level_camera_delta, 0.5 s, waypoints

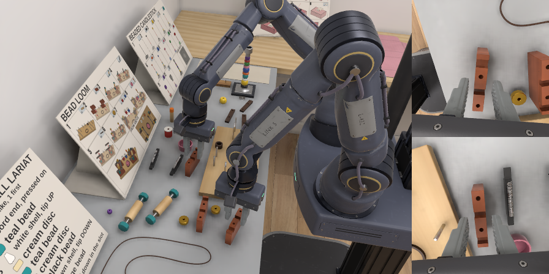R -6 750 877, 0 100 0, -93 0 36, 31. L 108 751 632, 0 100 0, -90 0 44, 31. Base. Camera 813, 3 62 79, 100 -4 0

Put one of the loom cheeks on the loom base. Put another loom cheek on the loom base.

R500526500500501500500 L500526500500500500500 B500500500
